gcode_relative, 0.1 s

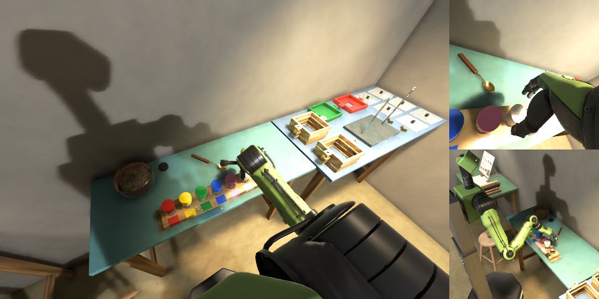R 432 -314 113, 0 0 -100, 77 -64 1, 72, tips 15 3 124, 23 90 125, 6 90 125, -10 40 66. Base. Head -30 49. Camera 117 -40 701, 57 -33 -75, -50 -87 0

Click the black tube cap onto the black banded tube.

G91 G1 X11.4 Y12.0 Z0.5 A0.0 B0.0 C4.0 S71.7
